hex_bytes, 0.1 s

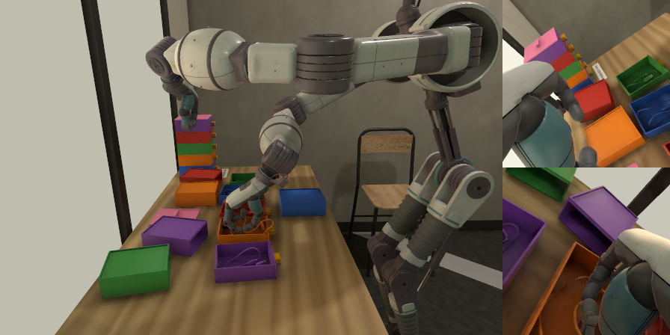R -39 489 894, 0 100 1, -100 0 0, 0, tips 24 48 133, 28 66 135, 9 54 84. L -203 204 1062, 0 100 0, -4 0 -100, 24, tips 24 -27 133, 25 -89 136, 9 -54 93. Base. Camera 509, -1 31 95, 100 3 0

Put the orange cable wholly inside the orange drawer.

800800800800800800DF67FF7C67FE7F28477FD800800816800800800800800800CC9800800800800800800800800800800800800
